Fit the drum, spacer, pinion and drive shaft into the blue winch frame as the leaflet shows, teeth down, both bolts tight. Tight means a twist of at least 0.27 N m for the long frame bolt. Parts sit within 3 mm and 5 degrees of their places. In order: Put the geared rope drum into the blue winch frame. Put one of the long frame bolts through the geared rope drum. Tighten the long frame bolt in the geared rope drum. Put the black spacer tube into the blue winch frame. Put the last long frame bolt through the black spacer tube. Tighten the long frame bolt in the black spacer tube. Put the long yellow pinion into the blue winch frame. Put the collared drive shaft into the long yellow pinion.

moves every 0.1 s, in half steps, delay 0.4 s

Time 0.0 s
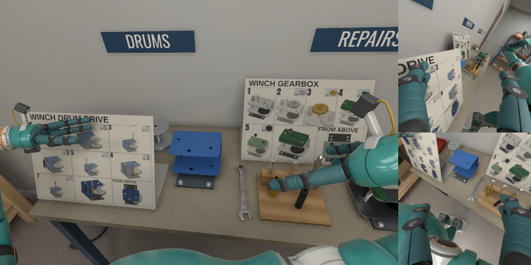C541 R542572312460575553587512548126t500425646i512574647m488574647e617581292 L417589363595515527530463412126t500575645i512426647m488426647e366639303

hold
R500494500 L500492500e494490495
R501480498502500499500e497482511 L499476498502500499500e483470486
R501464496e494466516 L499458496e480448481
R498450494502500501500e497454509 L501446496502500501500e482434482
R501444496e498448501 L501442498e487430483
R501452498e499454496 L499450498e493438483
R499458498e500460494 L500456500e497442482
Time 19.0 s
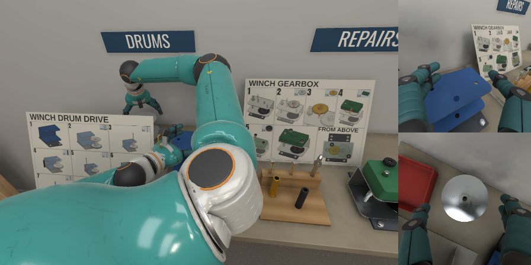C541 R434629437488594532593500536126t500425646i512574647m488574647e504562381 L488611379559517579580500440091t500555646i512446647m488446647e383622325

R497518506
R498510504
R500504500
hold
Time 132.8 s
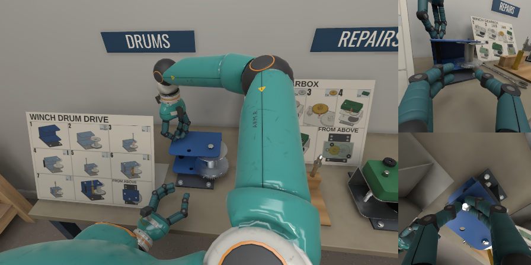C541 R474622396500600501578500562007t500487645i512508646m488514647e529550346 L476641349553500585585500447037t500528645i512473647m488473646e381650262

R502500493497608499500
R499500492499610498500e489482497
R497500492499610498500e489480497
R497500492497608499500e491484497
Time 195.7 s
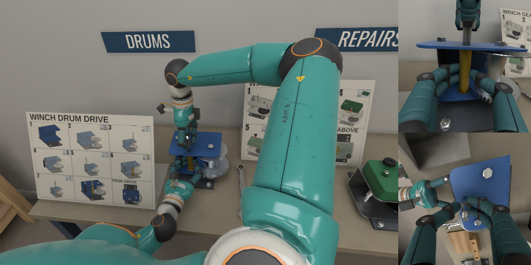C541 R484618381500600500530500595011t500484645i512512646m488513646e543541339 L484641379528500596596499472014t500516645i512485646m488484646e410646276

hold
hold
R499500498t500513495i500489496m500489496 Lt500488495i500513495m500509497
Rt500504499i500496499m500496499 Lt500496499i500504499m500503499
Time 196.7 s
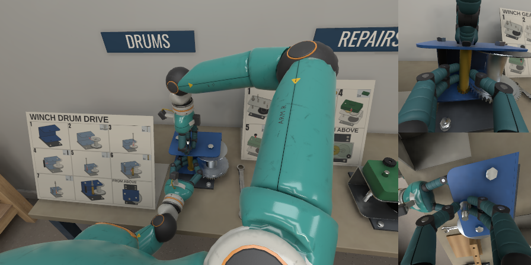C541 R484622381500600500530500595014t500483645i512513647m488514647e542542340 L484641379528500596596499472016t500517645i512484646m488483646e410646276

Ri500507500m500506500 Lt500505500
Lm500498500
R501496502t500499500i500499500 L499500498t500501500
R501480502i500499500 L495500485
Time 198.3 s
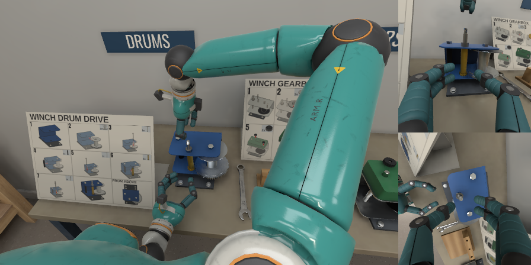C541 R484602381493596526531477592034t500474645i512525646m488525647e552532330 L478638357528500596596499472035t500527645i512474646m488474646e401650259

hold
hold
hold
hold
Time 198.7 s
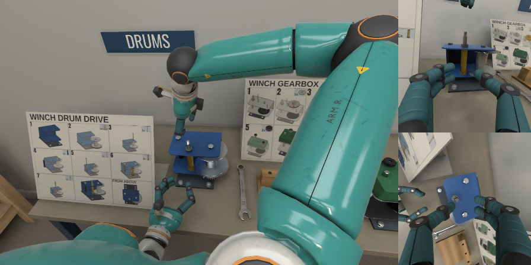C541 R484597380490592539532466588034t500474645i512525646m488525647e556530326 L477636354528500596596499472035t500527645i512474646m488474646e400651256

hold
hold
hold
hold
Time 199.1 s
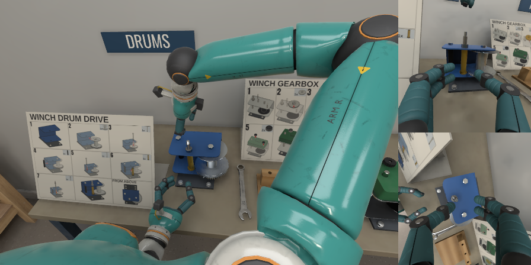C541 R484597381490591540532465588034t500474645i512525646m488525647e556530326 L477636354528500596596499472035t500527645i512474646m488474646e400651256

hold
hold
hold
hold
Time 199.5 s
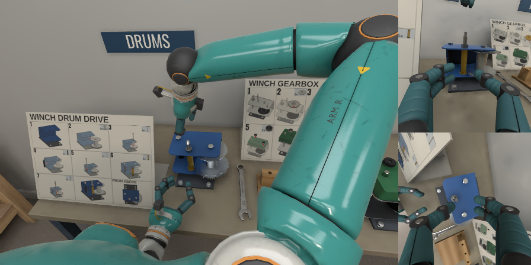C541 R484597381490591539532465588034t500474645i512525646m488525647e556530326 L477636354528500596596499472035t500527645i512474646m488474646e400651256

done
